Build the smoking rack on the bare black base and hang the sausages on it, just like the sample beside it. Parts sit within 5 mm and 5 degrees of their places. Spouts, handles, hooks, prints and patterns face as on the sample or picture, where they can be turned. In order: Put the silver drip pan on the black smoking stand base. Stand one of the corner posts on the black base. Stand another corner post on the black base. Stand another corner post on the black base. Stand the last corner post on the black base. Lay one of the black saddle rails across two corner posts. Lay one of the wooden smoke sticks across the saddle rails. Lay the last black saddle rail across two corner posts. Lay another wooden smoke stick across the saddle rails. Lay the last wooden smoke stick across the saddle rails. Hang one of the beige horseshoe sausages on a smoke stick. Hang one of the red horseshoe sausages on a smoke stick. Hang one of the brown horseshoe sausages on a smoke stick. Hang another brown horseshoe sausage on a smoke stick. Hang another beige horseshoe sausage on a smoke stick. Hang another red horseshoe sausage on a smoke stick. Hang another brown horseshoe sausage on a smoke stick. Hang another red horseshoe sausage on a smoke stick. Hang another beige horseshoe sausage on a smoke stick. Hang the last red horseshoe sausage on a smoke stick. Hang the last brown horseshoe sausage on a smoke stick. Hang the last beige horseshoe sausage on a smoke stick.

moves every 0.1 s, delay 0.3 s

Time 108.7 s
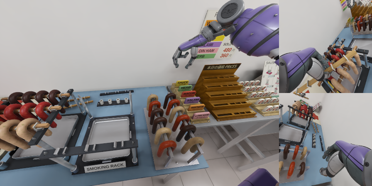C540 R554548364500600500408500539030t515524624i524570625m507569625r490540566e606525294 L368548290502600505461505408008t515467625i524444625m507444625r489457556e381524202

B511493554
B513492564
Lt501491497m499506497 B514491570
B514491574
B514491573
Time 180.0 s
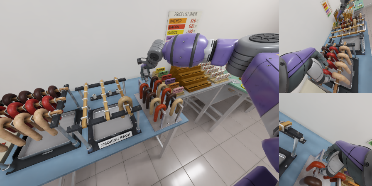C540 R508579378501600495470505595031t515524625i523570625m506570625r490540566e577520314 L368548287500600500461500408030t515476625i524431625m506431625r490460566e381524202

R499500500
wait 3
R499503501501497500500
R499506501502493500500
R500506501502493500500
R500505501502495500500
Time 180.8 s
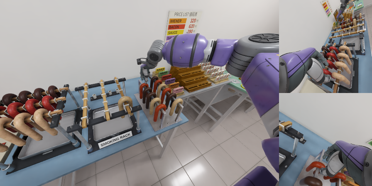C540 R508579378501600496471504595031t515524625i523570625m506570625r490540566e577520314 L368548287500600500461500408030t515476625i524431625m506431625r490460566e381524202

R500508500501497500500
R500513500
R501514500
R500512500
R500507500
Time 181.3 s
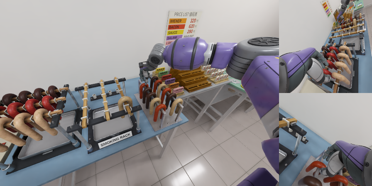C540 R508582379502600499461502592031t515524625i523570625m506570625r490540566e578523314 L368548287500600500461500408030t515476625i524431625m506431625r490460566e381524202

hold
hold
R500500500t500503500i500498500m500497500
Rt500506500i500496500m500495500
Ri500496500m500495500
Rt500505500i500496500m500495500
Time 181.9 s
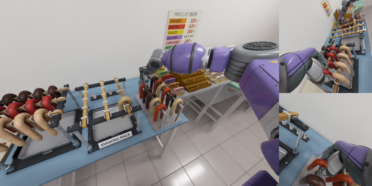C540 R508587379502600499461502592031t515524625i523570625m506570625r490540566e578525314 L368548287500600500461500408030t515476625i524431625m506431625r490460566e381524202

Rt500505500i500496500m500495500
Rt499500500i500496500m500499500
Rt500502499i500499500m500498499
Rt500507498i500499499m500497498r500500499
Rt501512497i500497499m500495498r500500497
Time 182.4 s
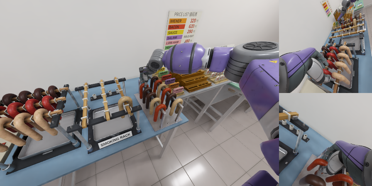C540 R508587379502600499461502592020t515530625i524564625m507564626r490540566e578525314 L368548287500600500461500408030t515476625i524431625m506431625r490460566e381524202

Rt501513497i499496499m499494498
R500497500i499495499r500500497
R500484500t501511497r500500497
R500469500e503487497
R500456500r500500497e502480497
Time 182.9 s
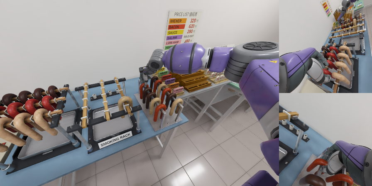C540 R508587379502600499461502592018t516531624i524564625m507563626r490540564e578525314 L368548287500600500461500408030t515476625i524431625m506431625r490460566e381524202

R499448500e500477496
R499450500500500500500t500510497r500501497
R498453498
R493460489
R486464478r500501499
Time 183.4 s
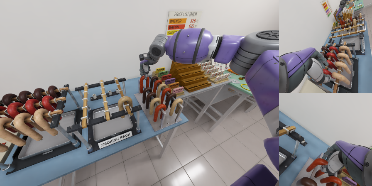C540 R508571379502600499461502592017t516531624i523564625m506563626r490540559e578518313 L368548287500600500461500408030t515476625i524431625m506431625r490460566e381524202

R480468468e496481496
R476470462e494480496
R475473461r500501499e491481497
R473474460e488480497
R472477460
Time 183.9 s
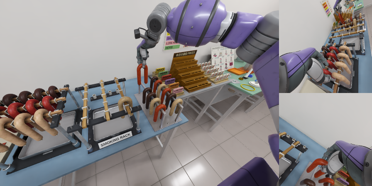C540 R503549370501600499461501592017t515531624i523564625m506563626r490542557e577509311 L368548287500600500461500408030t515476625i524431625m506431625r490460566e381524202

R471479460
R469481458
R469483458e476480497
R468487458499499500500e474480496
R468490458
